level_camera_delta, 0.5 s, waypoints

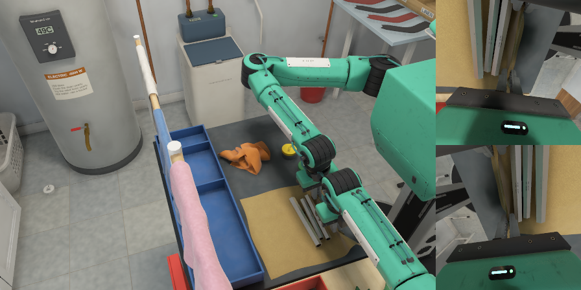R 264 886 643, 15 99 6, -94 16 -29, 6. L 296 886 527, 15 99 5, 95 -15 27, 8. Base. Camera 923, -3 71 70, 100 5 0

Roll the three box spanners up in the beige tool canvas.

R483487495506500476501 L483487495507500477499 B500500500
